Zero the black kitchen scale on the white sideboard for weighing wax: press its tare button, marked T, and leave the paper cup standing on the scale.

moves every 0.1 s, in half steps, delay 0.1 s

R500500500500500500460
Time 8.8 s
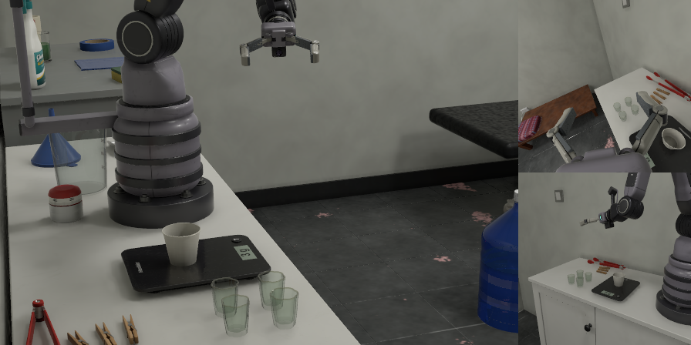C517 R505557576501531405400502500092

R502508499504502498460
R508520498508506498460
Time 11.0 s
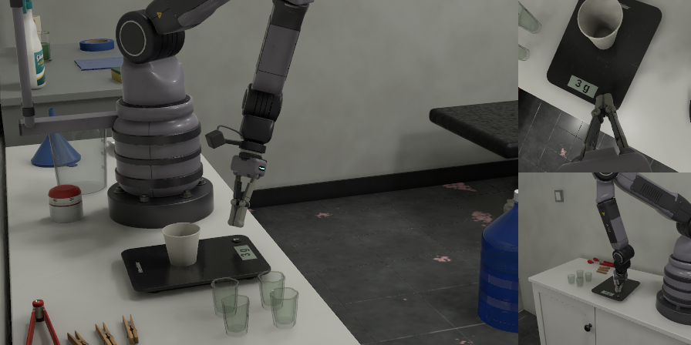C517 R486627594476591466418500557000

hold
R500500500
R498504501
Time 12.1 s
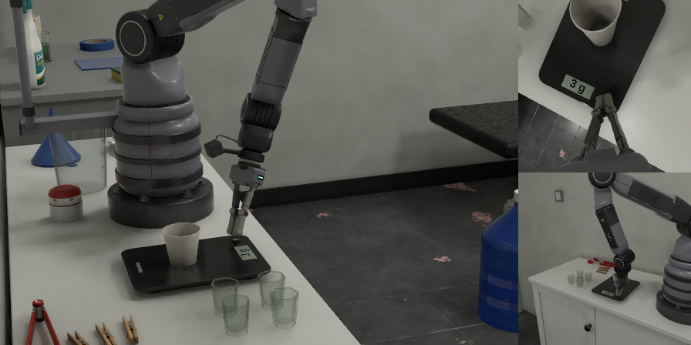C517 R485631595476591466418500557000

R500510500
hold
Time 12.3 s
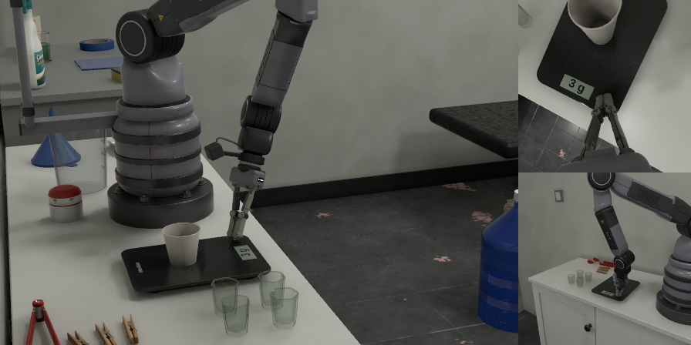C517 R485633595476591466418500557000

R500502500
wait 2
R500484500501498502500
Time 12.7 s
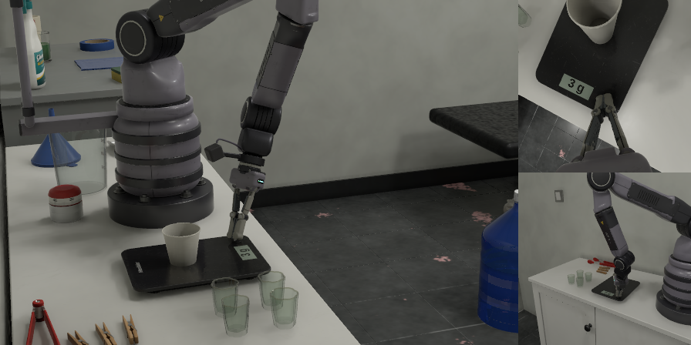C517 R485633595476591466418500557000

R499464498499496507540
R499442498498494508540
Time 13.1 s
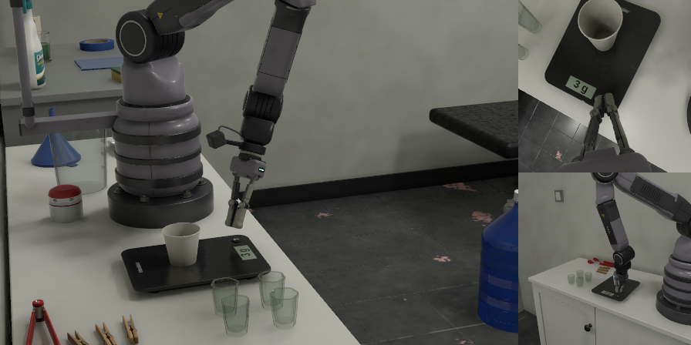C517 R485623594474590464416497554009

R503418494499502503540
R504420491501504497540
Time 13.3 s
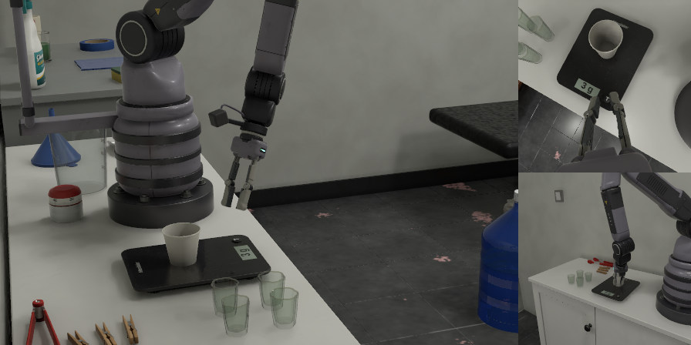C517 R486614593473589464416496554027

R506428490503504494540
R505444493503504494540
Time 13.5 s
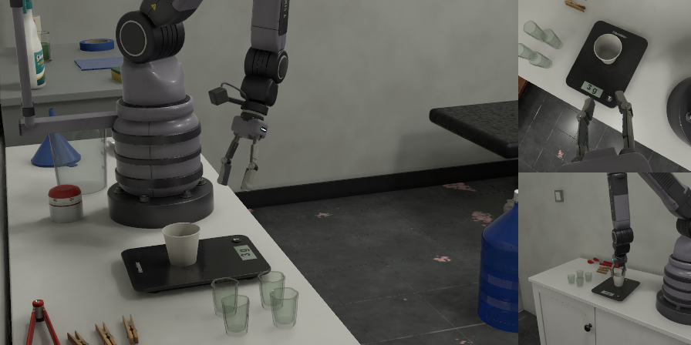C517 R486603592474590465417498556049

R503462496503504494540
R501482497502502495534
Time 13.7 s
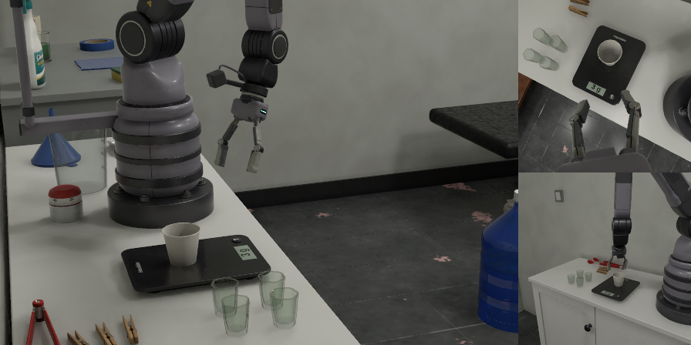C517 R487598592476591467418499557067

hold
hold
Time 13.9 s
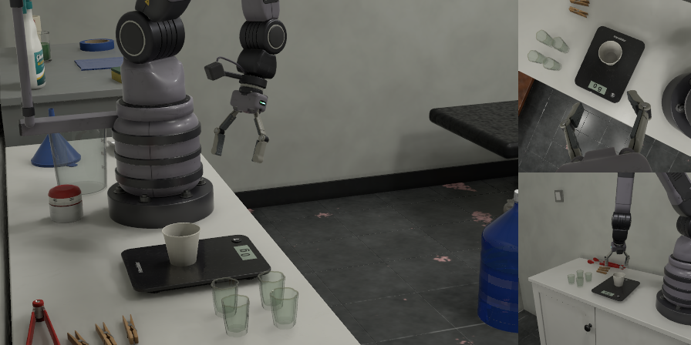C517 R487598591477592467418500557080

hold
hold
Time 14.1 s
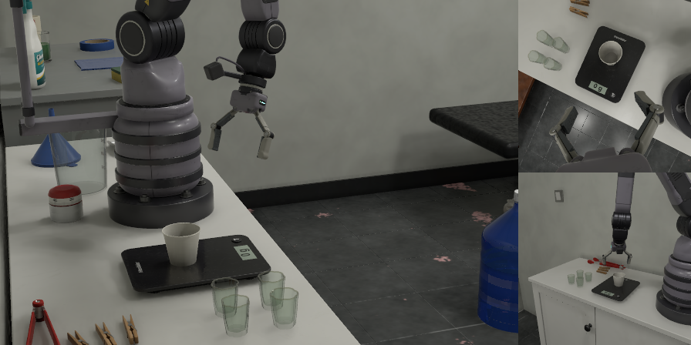C517 R487598591477592467418500557092

hold
hold
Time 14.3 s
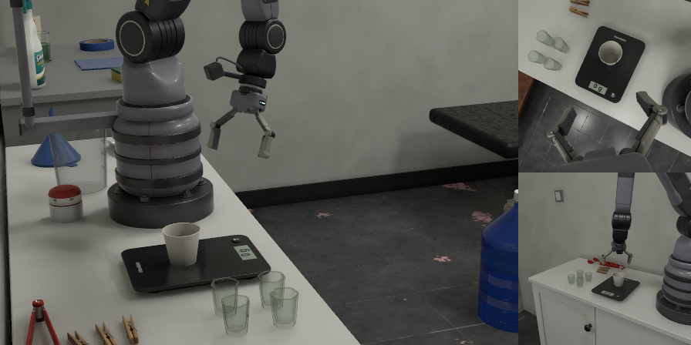C517 R487598591477592467418500557092

hold
hold
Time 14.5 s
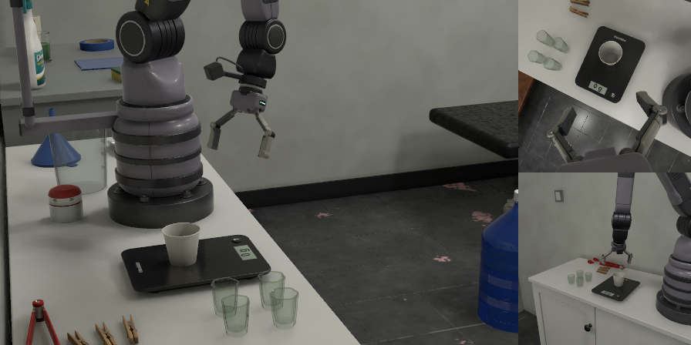C517 R487598591477592467418500557092

hold
hold
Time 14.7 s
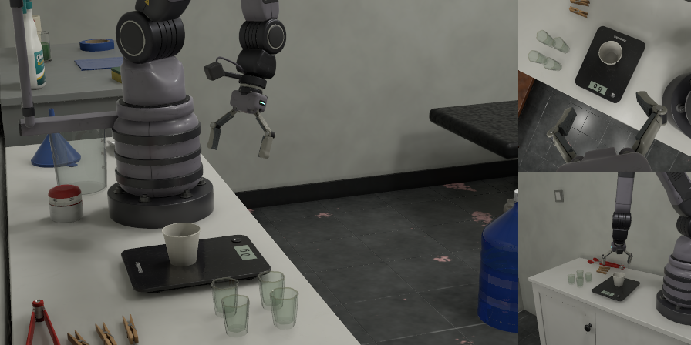C517 R487598591477592467418500557092

hold
hold
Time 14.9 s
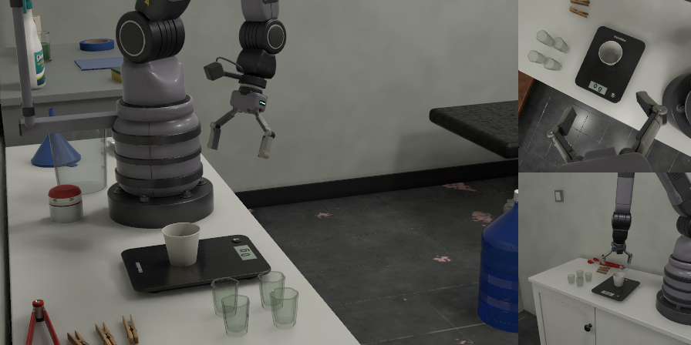C517 R487598591477592467418500557092

done
